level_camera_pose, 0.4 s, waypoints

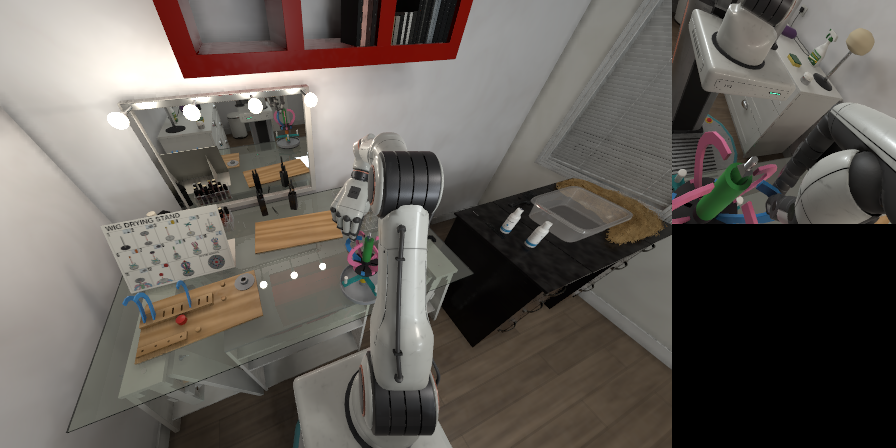R 63 576 539, -3 100 -8, -41 -8 -91, 0, tips 22 56 176, 24 76 178, 9 64 89, -15 61 79, -31 60 72. Base. Camera 873, 0 69 72, 100 0 0
R516644385497600492459492409000t500500500i500500500m500500500r500500500l500500500 B500500500

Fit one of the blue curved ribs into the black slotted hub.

R516647385497600492460492409000t505528488i505471487r501500500l501500500
